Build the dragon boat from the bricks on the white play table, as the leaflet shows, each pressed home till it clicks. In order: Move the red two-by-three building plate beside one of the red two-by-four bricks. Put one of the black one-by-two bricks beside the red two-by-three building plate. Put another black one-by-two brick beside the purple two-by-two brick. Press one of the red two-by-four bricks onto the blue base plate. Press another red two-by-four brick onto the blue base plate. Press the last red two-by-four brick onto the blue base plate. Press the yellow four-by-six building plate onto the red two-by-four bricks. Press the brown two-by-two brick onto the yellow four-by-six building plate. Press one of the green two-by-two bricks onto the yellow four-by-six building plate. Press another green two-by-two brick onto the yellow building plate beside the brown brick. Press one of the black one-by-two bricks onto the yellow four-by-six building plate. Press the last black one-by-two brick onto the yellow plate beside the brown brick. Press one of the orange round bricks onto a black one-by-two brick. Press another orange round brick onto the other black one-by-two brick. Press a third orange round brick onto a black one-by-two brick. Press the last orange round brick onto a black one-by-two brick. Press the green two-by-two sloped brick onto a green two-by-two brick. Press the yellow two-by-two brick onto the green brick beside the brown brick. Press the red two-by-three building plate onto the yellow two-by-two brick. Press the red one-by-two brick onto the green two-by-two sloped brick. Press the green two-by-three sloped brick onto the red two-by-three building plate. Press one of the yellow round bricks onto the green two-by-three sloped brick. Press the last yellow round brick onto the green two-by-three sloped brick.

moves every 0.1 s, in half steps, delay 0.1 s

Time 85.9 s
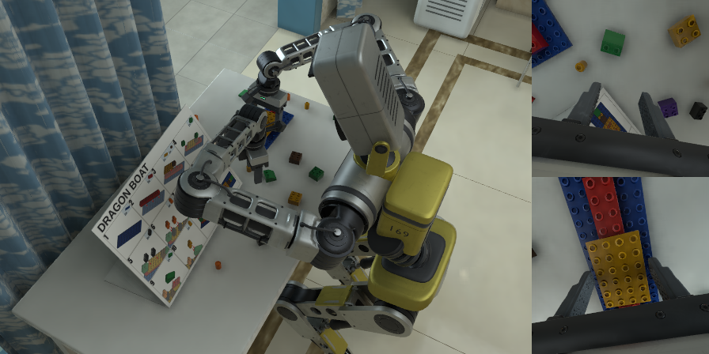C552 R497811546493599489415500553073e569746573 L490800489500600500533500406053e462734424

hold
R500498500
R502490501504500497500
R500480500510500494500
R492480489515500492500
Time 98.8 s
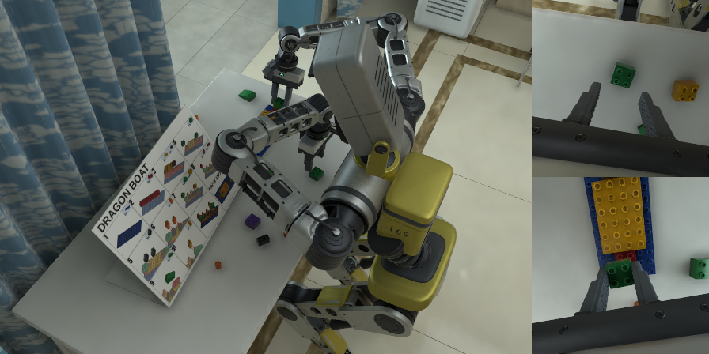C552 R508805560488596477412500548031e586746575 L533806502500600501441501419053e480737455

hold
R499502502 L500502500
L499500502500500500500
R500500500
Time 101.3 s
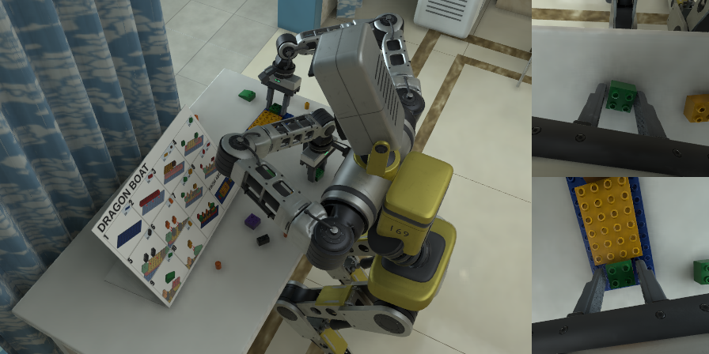C552 R506810559486596477415500553054e585747575 L535817501500600500436499423030e481743457

hold
R497490501 L497488501500502500500
R496474503502498501500 L492464503500506500500
R493462510506490501500 L476448512500520500500
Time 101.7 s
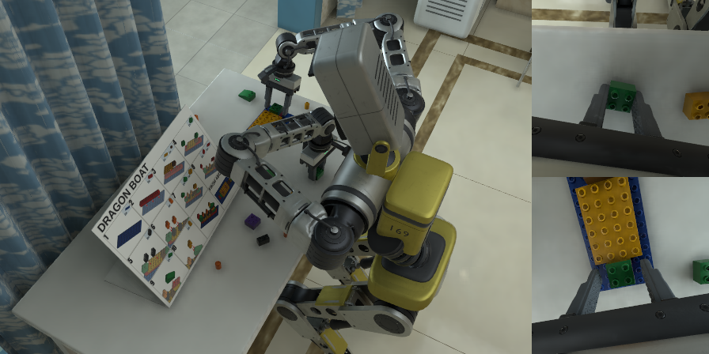C552 R505808559486596477415500553054e585746575 L534814501500600500435499424031e480741456

R488462519511480501500 L453448525500540500500
R482470527513470500500 L433458533500554500500
R479474532514464498500 L423468536500562500500
R479478532514462498500 L420476537500566500500
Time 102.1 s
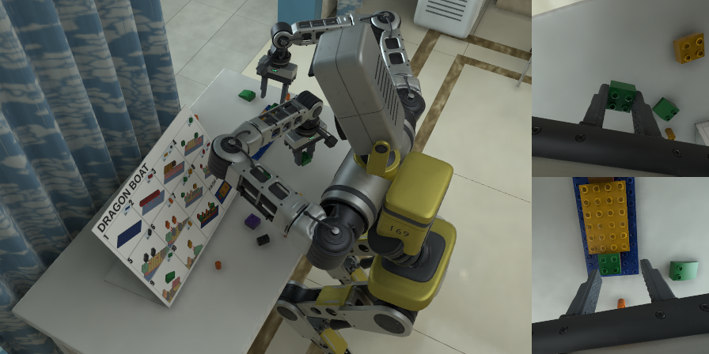C552 R502801565490598484406496534054e580743575 L521804507500600500412500453031e476739452

R478482534516460499500e467480494 L421482540500568500500
R480486535515462497500e465482493 L418486541500568500500e495502493
R482490531513464496500 L419492539500568500500
R482494527511466497500 L422498538502566501500
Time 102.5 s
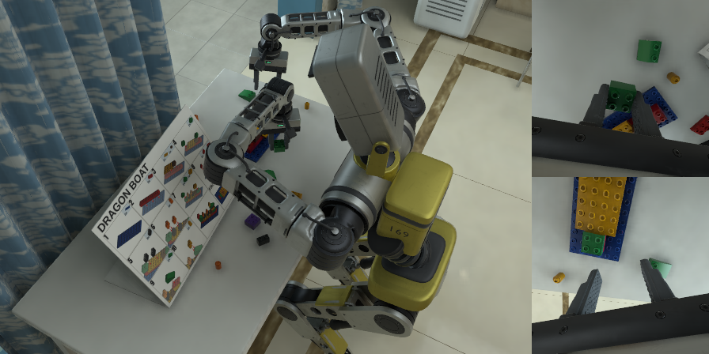C552 R497797572495600492400496505054e572740573 L503801516501600499400501502031e474741450

R484496526511470497500 L426504538502564501500
R485500524511472497500 L432510535502558501500
R486504522509474496500 L440520530502552501500
R489512517506480497500 L455528522501538503500
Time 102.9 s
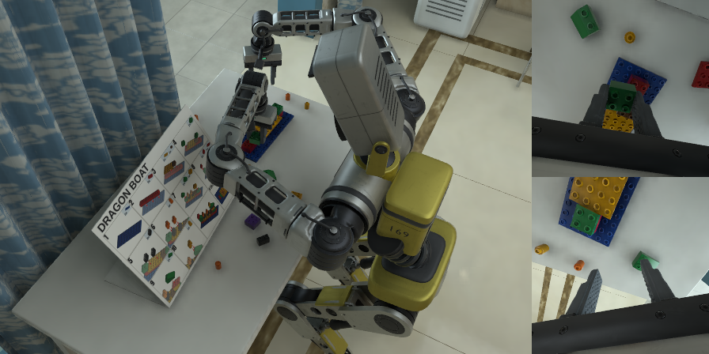C552 R494797577499600499402499483054e566740572 L488803523501600500410501544031e475745452

R493520510503488499500 L475536514499522502500
R497518505 L490530506500510500500
R499510502 L495514502502504501500
L498504499
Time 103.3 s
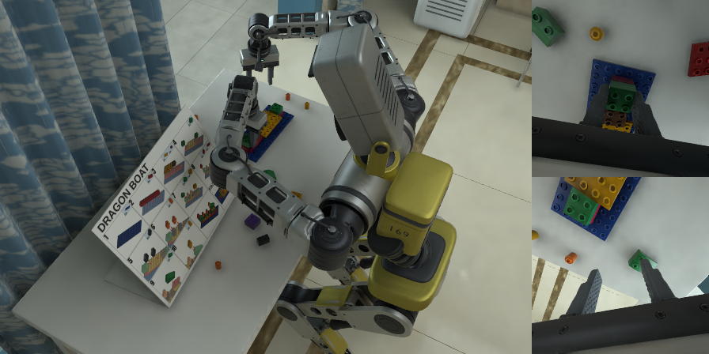C552 R493800579500600500403500477054e565741572 L484809525500600500415500553031e476749453

hold
hold
L502500501
L503502504
L503506506
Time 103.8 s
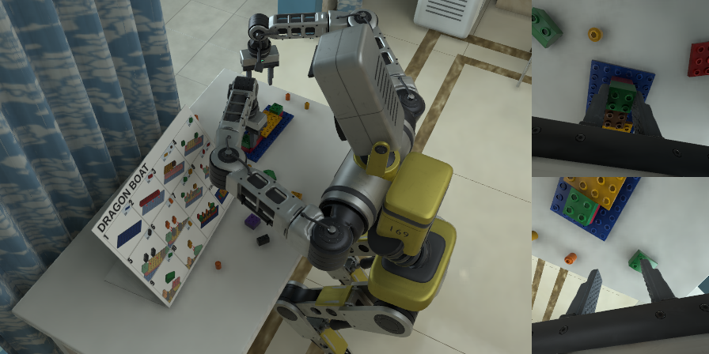C552 R493801578500600500403500477054e565741572 L484809525500600500415500553031e476749453

L503506504
L501504503
L499502502
L500502500
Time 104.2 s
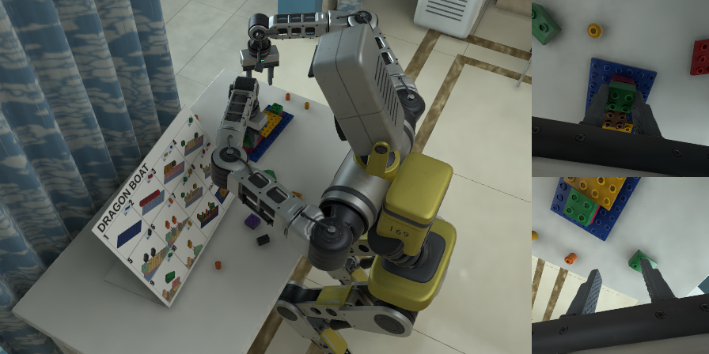C552 R493800578500600500403500478054e565741572 L485810526500600500415500553031e477750454

R500500500501500498500 L499502497
L501502498e500492500
L503504499
L502512501
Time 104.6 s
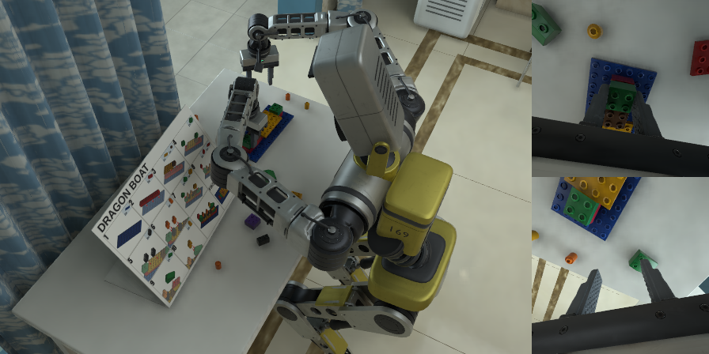C552 R493800578501600500403501478054e565741572 L485810526500600500415499553031e477748454

L502518501
L500520500
R500502500 L500518500
L500512500
L500504500
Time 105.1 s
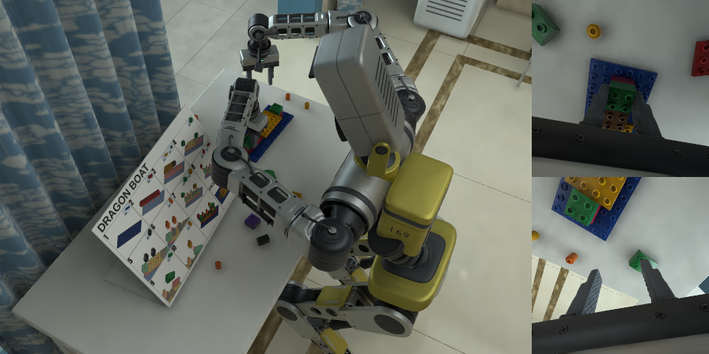C552 R493800578500600500403500478054e565741572 L485811526500600500415499553031e477749454

L500502500
hold
hold
L500502500498500499522
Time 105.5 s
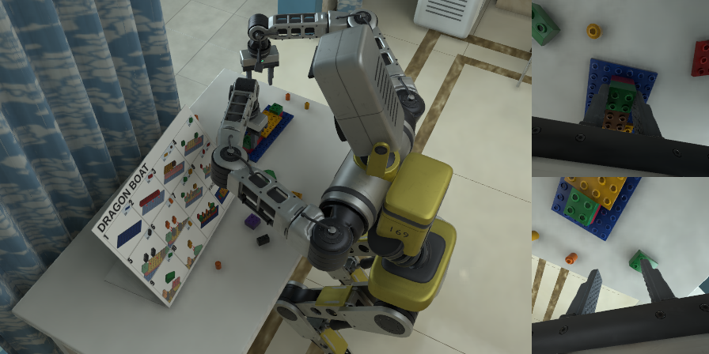C552 R493800578500600500403501478054e565741572 L485811526500600500415499553031e477749454

hold
hold
hold
R490500493502496501500 L500482500
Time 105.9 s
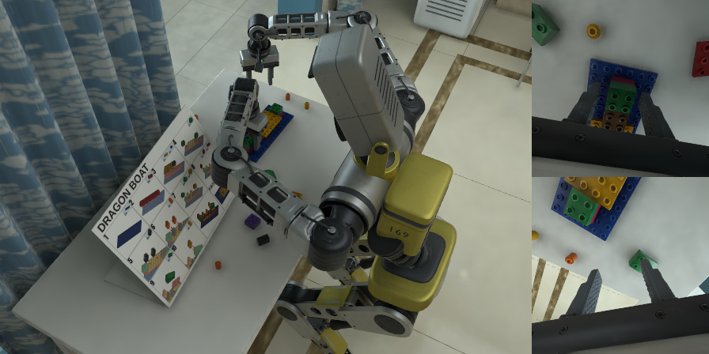C552 R493800578500600500403500478054e565741572 L485811526500600500415500553053e477749455

R473502479502488501500 L501452498
R456504464501480503500 L503440472498490499500
R444504455503476504500 L509448430495474497500
R434504450504472505500 L514466395490462497500e447468425
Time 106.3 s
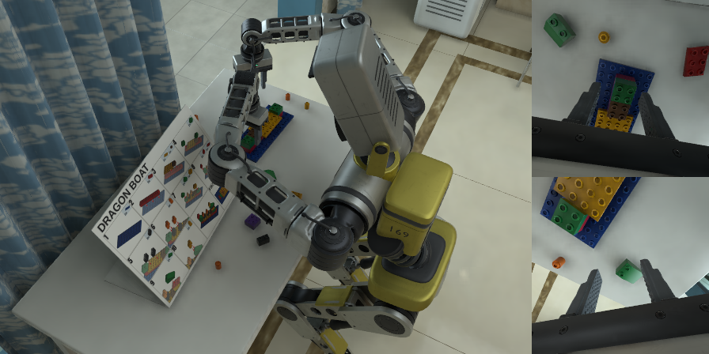C552 R486801573499600501406499467054e560741570 L485802521500600499412501548053e476745452

R426506443504468505500 L516484378488458496500e446476413
R422506442504466505500 L518496370486454497500e452484410
R421508439504464505500 L519504368486454497500e461488410
R421508439504464505500 L518508370485454499500
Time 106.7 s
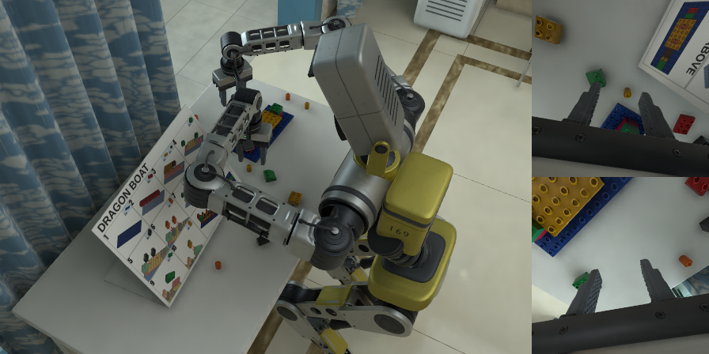C552 R470802561495600504416498445054e546742564 L489798495504600491402505518053e465740434

R421508439506466505500 L518510370483454498500
R422508442506468505500 L518514370482454500500
R427510444504468505500 L520518371484454501500
R435510451505472503500 L517520380483458502500
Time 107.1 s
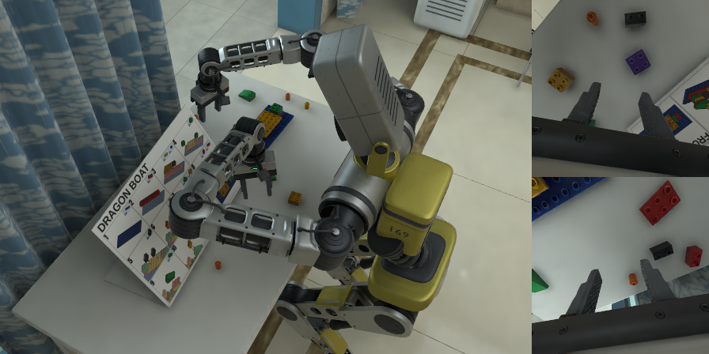C552 R451804546491599506436498424054e528745549 L494802464509598482402505479053e458739409

R443510457505476503500 L517520394485464503500e498500425
R456514468505480503500 L514524417487472502500
R473518479504488502500 L509528444491480500500
R486518488501494503500 L504524471496488500500
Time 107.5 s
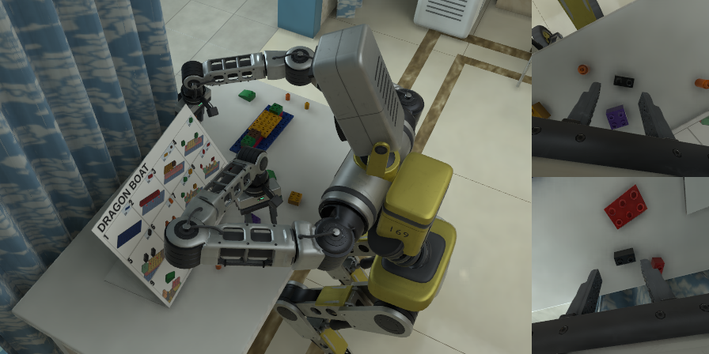C552 R442807538489599508447501415054e520748538 L496807446512596476409500458053e458741396

R495510497 L501512489
R499502502
hold
hold
R500516500
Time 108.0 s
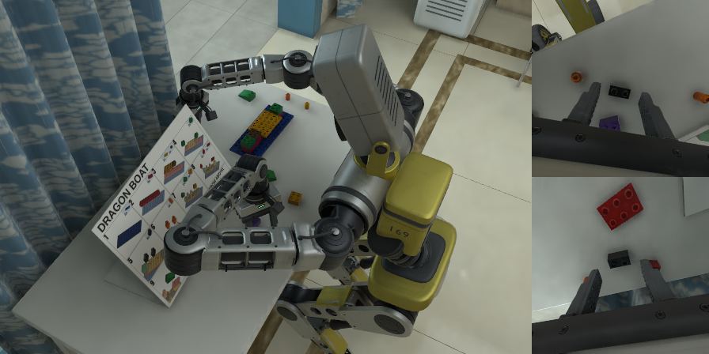C552 R441809538488599507448500414054e520749537 L497808444512596475410500456053e458742394

R501530503
R501534503501500498500
R500526500
R501518498
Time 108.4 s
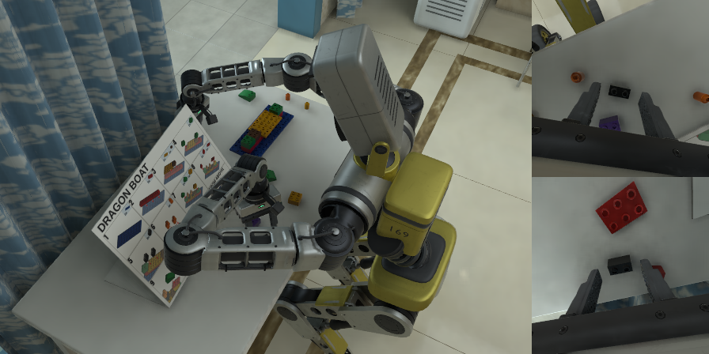C552 R441814538488599508448500414054e520751537 L497808444512596475410500456053e458742395

R500510500
hold
hold
hold
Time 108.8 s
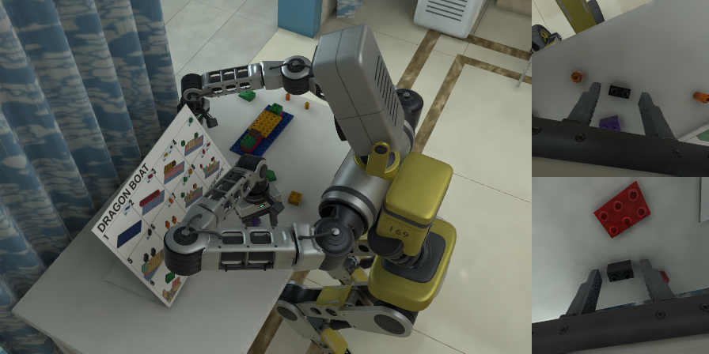C552 R441816538488599508448501414054e519753536 L497808444512596475410500456053e458742395

R500500500500500500460
R500500500500500500460
R500500500500500500460
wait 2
R500500500500500500461
hold
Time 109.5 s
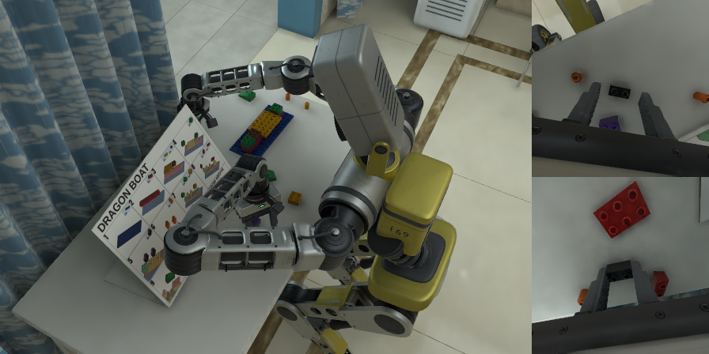C552 R441816538488599508448501414030e519753536 L497808444512596475410500456053e458742395

hold
R506488501498506499500
R516468504498514499500
R536458509498526499500
R561464513496544498500e546456562
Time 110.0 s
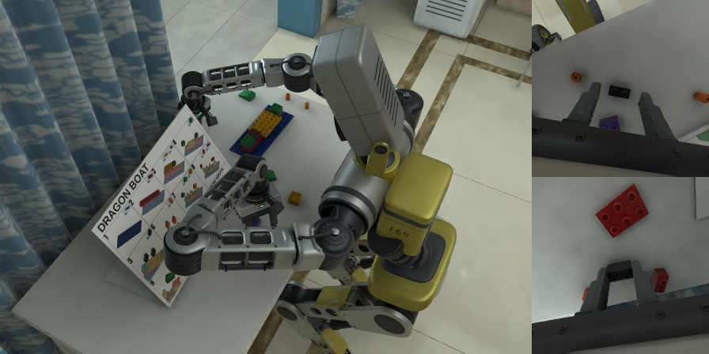C552 R444812539489599508442500418030e522749542 L497808444512596475410500456053e458742394

R578474518496560498500e557458568
R589478519496568495500e559472564
R594482519496570495500e560478558
R593484521497570496500e565474552
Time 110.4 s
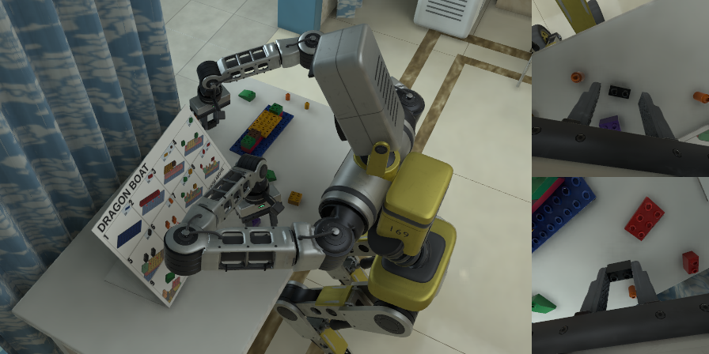C552 R461806543494599509412499452030e535741556 L496808444512596475410500456053e458741395

R594488522499572497500 L501500498
R593488521501572498500
R591492520502570496500 L500500500
R587494518502566496500
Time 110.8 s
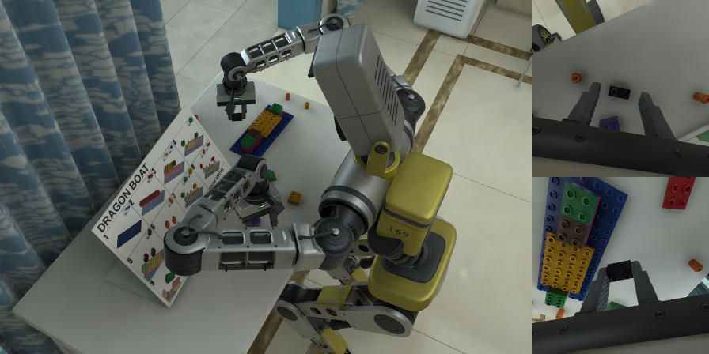C552 R481803547500599511400500503030e550737565 L497808444512596475410500456053e458742394

R578498518502560496500
R569502515504552497500
R553510512503542499500
R537520508503528499500
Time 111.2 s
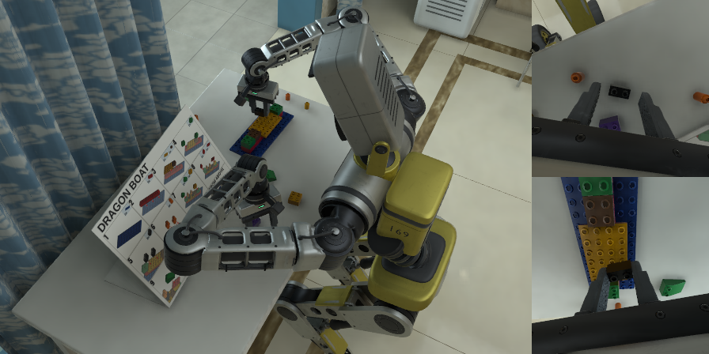C552 R497803551506599511410501544030e561737570 L497808444512596475410500456053e458742394

R521522504501516498500
R508512502
hold
hold
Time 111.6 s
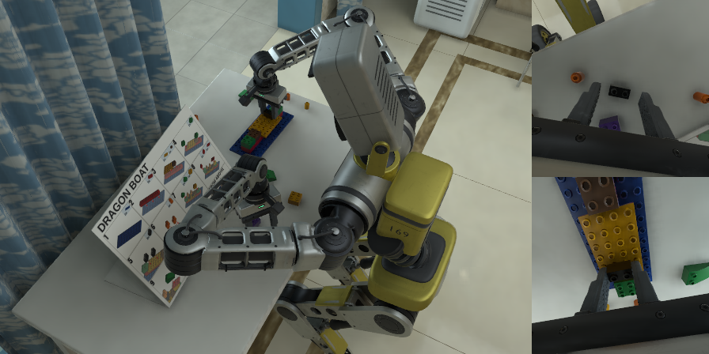C552 R501806551508599511415501553030e563738571 L497808444512596475410500456053e458742394

R499506502
R499510502
R499508502
L500502500
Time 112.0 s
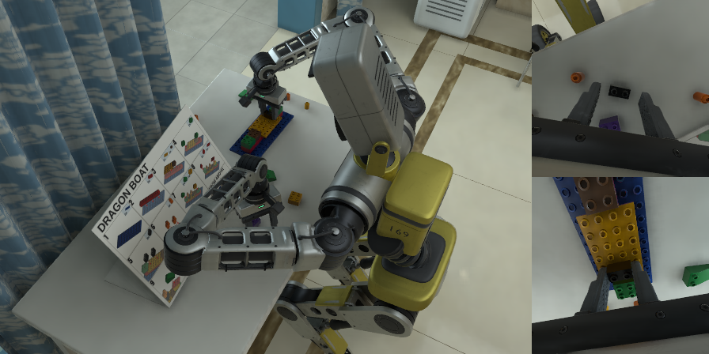C552 R501807552508599511415501553030e562739571 L497808444512596475410500456053e458742394

R500504500 L500516500
R499504497 L498532499498500499500
R501504498 L498534499
R503504499499500502500 L500526500
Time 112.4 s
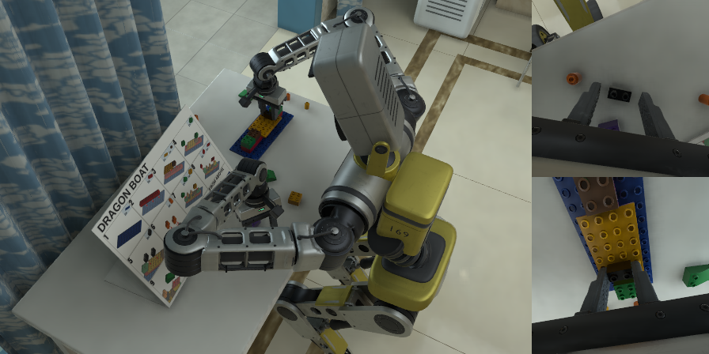C552 R501807552508599512415501553030e562739571 L496813444512596475410500456053e458745395

R503510499 L500516500
R502514501 L499508502
R502510501 L499504502
R502504501
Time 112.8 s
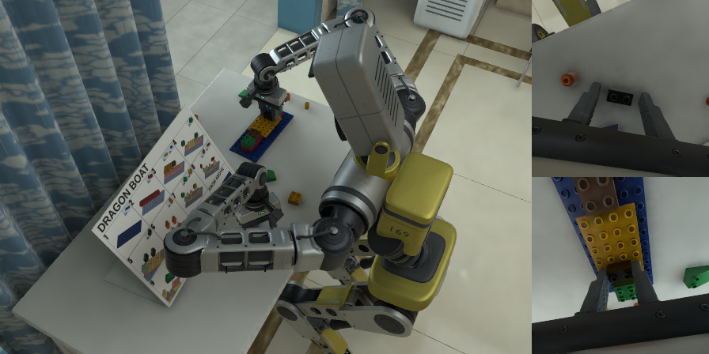C552 R501808552507599511415500553030e563739571 L496816444512596475410500456053e457746396

R502502501
hold
hold
R500502500500500500514 L500500500500500500460
R500502500500500500510 L500500500500500500460
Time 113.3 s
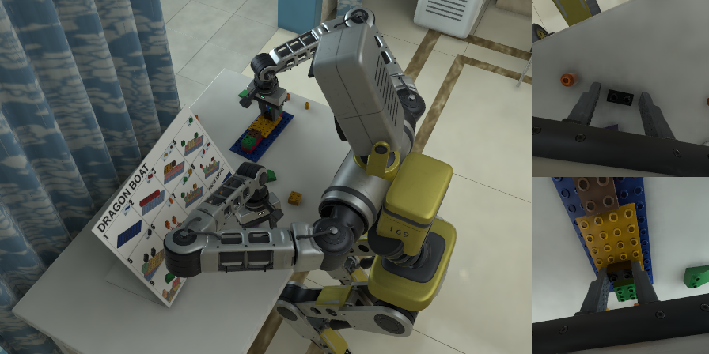C552 R501808552507599511415500553044e563739571 L496816444512596475410500456045e457746396

L500500500500500500460
R500500500 L500500500500500500490
R502490501 L500486504502498501490
R501474503 L500464513501492503490
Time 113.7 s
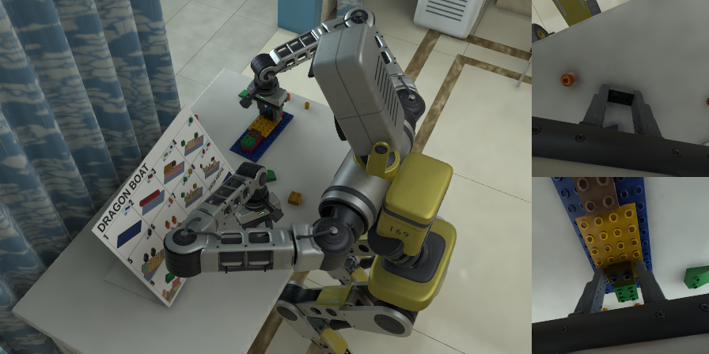C552 R501808552507599511415500553040e563739571 L496816444512596475410500456031e457746396

R508464511498492499500e515480501 L500450538502476505500
R522468523496484500500 L498454573504456509500
R535474536496476500500 L499462597506440510500
R544476545494470499500 L500470608508432511500e508472572
